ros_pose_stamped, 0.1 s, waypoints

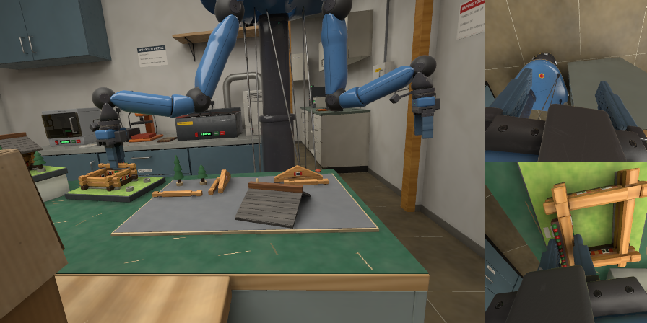R 244 -669 84, 0 0 -100, 92 -39 0, 23. L 352 406 110, 7 5 -100, 88 -47 4, 94. Base. Camera 1175 -316 271, -97 9 -23, 11 99 -7
right_pose: {position: {x: 0.2444, y: -0.6690, z: 0.0839}, orientation: {x: -0.833, y: -0.553, z: 0.001, w: 0.001}}
right_gripper: {position: 0.0228}
left_pose: {position: {x: 0.3516, y: 0.4056, z: 0.1099}, orientation: {x: -0.856, y: -0.515, z: -0.043, w: 0.003}}
left_gripper: {position: 0.0940}
base: {forward: 0.0000, left: 0.0000, turn_left: 0.000}

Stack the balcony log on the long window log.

right_pose: {position: {x: 0.2452, y: -0.6692, z: 0.0769}, orientation: {x: -0.835, y: -0.550, z: 0.001, w: 0.001}}
right_gripper: {position: 0.0000}
left_pose: {position: {x: 0.3516, y: 0.4056, z: 0.1090}, orientation: {x: -0.856, y: -0.515, z: -0.043, w: 0.003}}
base: {forward: 0.0007, left: -0.0005, turn_left: 0.000}
